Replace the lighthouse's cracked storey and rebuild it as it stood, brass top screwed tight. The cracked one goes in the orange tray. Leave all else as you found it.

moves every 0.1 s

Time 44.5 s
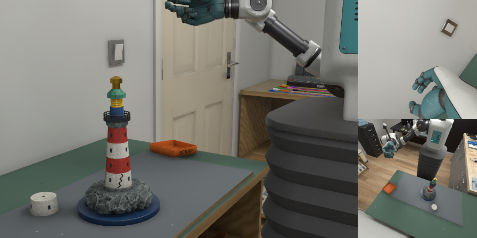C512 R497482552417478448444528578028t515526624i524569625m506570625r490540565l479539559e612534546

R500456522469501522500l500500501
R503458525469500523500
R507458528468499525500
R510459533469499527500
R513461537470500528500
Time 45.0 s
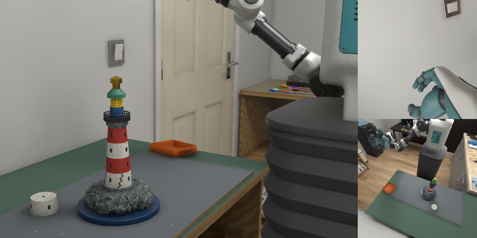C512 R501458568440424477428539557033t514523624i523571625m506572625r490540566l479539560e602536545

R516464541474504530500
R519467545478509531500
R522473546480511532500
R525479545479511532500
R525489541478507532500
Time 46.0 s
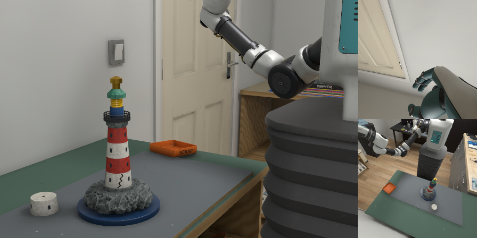C512 R525447614540428557412489547034t515523624i523571625m506572625r490540566l479539560e573533539

R506523521478493534500
R503525518480494533500
R499528514481495534500
R497532511480496536500
R493533506480498536500
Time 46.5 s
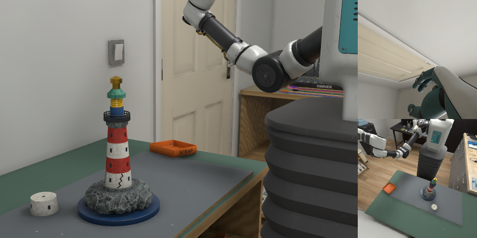C512 R526464625560487579426454549034t514523624i523571625m506572625r490540566l479539560e562529535

R490534502480499535500
R486534498481501535500
R484536494481503535500
R480535488480506534500
R478535482480507534500
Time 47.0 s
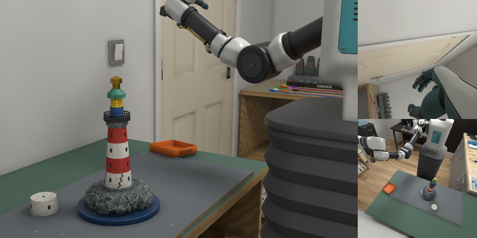C512 R518487624550551570464439570034t515523624i523571625m506572625r490540566l479539560e551523530

R475533475480510534500
R473533470479513532500
R471530463479516530500
R470528455478519529500
R472522453480519524500
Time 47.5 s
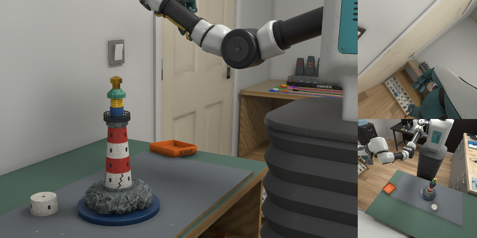C512 R503506606520592534515463592034t514523624i523571625m506572625r490540566l479539560e541513523

R477515456483518518500
R484509465487514512500
R489505475490510508500
R494502484494506504500
hold
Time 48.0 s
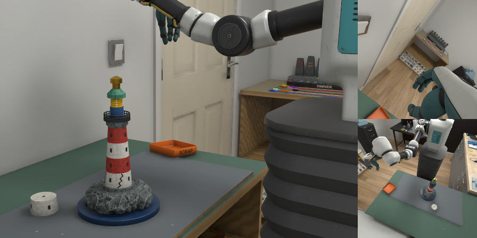C512 R494512589505599510542489590034t514523624i523571625m506572625r490540566l479539560e535507518

hold
R501497499500500500500
hold
B499500503
B495498511
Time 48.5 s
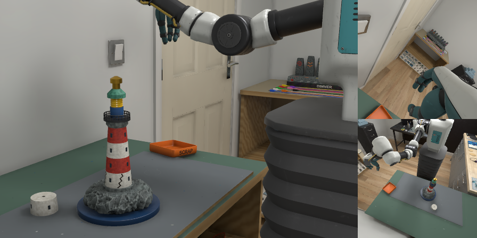C512 R493512588505599509542489590034t514523624i523571625m506572625r490540566l479539560e535506518

B490497522
B485495533
R503497497 B481493543
B476491553
B472490562
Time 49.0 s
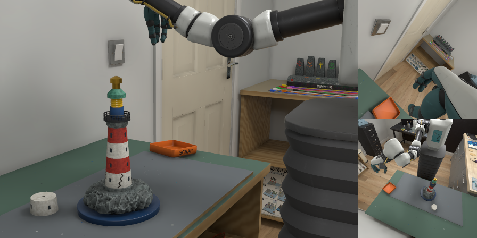C512 R484512574504599510530489595034t514523624i523571625m506572625r490540566l479539560e534507509

B469489569
B467488575
B466487579
B465486582
B464486582
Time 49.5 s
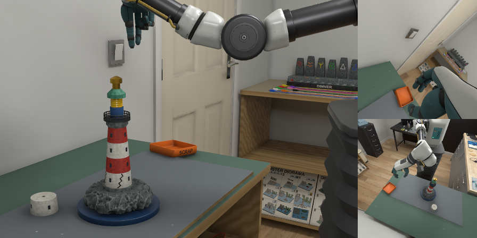C512 R470512539501599511503489599034t514523624i523571625m506572625r490540566l479539560e536507490

B464486581
B464486581
B466487577
B469489572
B472490565
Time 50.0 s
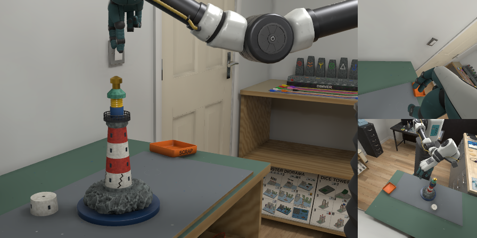C512 R467512501498599510475489596034t514523624i523571625m506572625r490540566l479539560e543506473

B475491557
B478492548
B483494538
B488496527
B493498516
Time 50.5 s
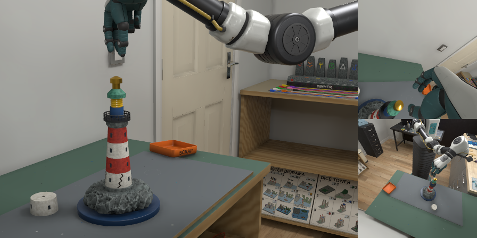C512 R470512479496599510460489591034t514523624i523571625m506572625r490540566l479539560e550506463

hold
hold
hold
hold
hold
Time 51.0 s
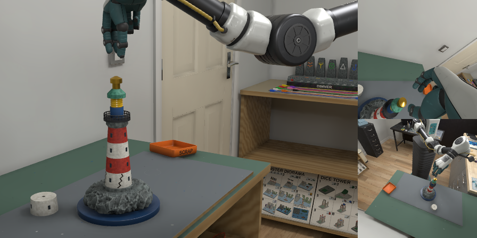C512 R469512477496599510459489590034t514523624i523571625m506572625r490540566l479539560e550506463

hold
hold
hold
hold
R501504499498508500500
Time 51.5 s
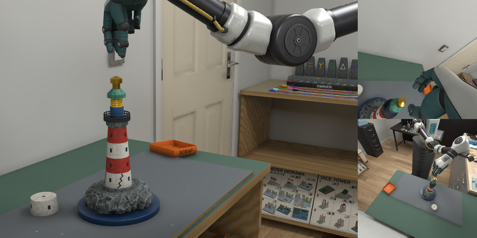C512 R470512477496599510459490591034t514523624i523571625m506572625r490540566l479539560e550506463

R500510499496517500500
R499514500495523499500
R498515500495525499500
R499517500495523500500
R500519500496519500500
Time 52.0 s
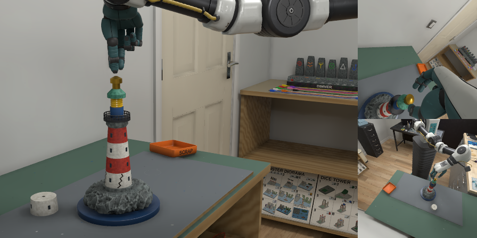C512 R468522477500600502498498600034t514523624i523571625m506572625r490540566l479539560e547493464

R501517500497512500500
R503513500
R503508499
hold
hold
hold
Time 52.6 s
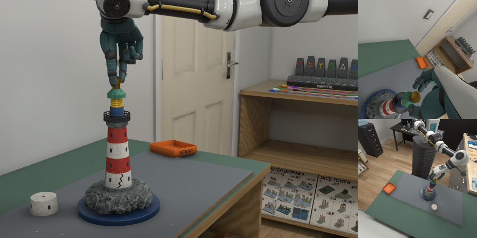C512 R468527477500600500506500600034t514523624i523571625m506572625r490540566l479539560e546488465

hold
Rt501501500i500499500m500499500
Rt501505500i500495500m500496500
R503498500501500500500
Rt500504500i500495500m500496500
Rt500503500i500495500m500496500
R503498500500499500500t500503500i500495500m500496500
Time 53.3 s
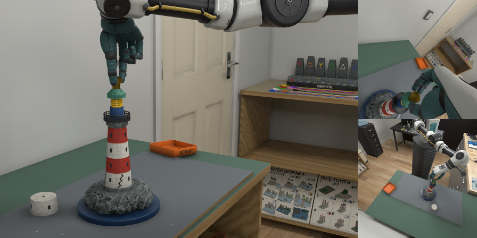C512 R468527477500600501506499600023t515527624i524565625m506567625r490540566l479539560e546489464

R503498500500497500500t500499500i500495500m500496500
R502499500500490500500i500499500m500496500
R502499499500483500500m500496500
R503499499500477500500t500503499i500497499m500499499
R503498499500470500500t501517496i499491497m500494497r500500498l500500498
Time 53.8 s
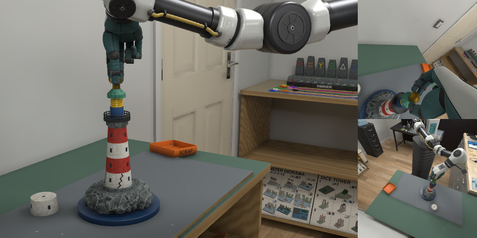C512 R468527477500600500484500599021t516527624i524563626m506562625r490540566l479539560e549503465

R502498499500464500500t502529490i498484494m500488494r500500497l501500497
R502498499500459500500t502531488i497483494m500487494
R502498499500452500500t501522492i497486495m500490496r500500497l501501497
R502498499500447500500r500500497
R502498499500447500500t501523492i497485495l500500498
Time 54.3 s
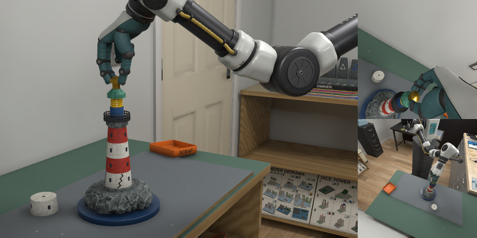C512 R469527477500600500419500558016t516530624i524562625m506561624r490540562l479540556e555523470

R502498499500446500500t501526490i497483494m499488495r500500497l500500498
R502498499500446500500t502529488i497481493m499486494l500500498
R502499499500446500500t502531486i497480492m499486493r500501497l500501498
R502499499500446500500l500501498
R502498499499446499500t502531487r500501498
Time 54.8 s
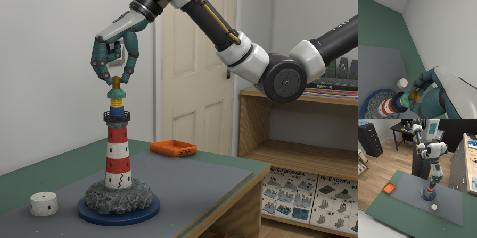C512 R469527477499600501406499465015t516531624i525561625m505561624r490541558l478541553e554527488

R502498500499446499500
R502498500499447499500i495482493r500501499l500501499
R502498500499451499500
R502498500499456499500
R502498500499466500500t503531487r499501499
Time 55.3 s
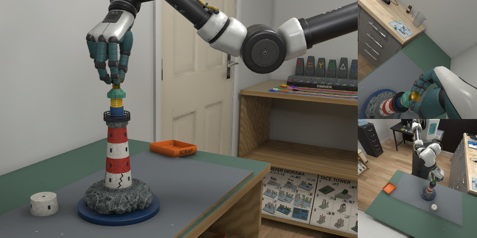C512 R469527477500600500469500405015t515531624i524561626m505561624r490542557l478542551e546510496

R502498500500475500500
R502498500501480500500
R502498500500482500500t502523491i497485494m501490496r500501499
R503498500500488500500t502521493m501491497
hold
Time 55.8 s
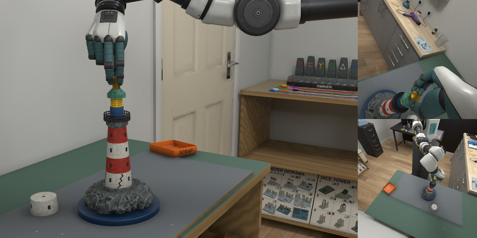C512 R469527477500600499504499400016t515531624i524561626m506562625r490543556l478542551e541492493

hold
Rt502525490i497484494m500489495
R502499500500501500500t502522492i498486495m500490496
R502499500500507500500t501508498i499495499m500496499
R502498500500515500500t500499500i500501500m500501500
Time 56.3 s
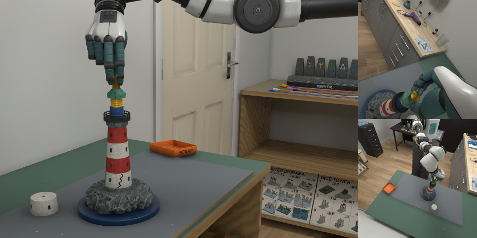C512 R469527477501600499501499400016t515530624i524562626m506562625r490543555l478542551e541494494

R502499500500520501500t500497500i499503500m500503500
R502499499500525500500t500495500i499505500m500504500
R502499499500532500500m500503500
R502498499500536500500t500498500m500502500
R502498499500542500500i500501500r500499501l500500501
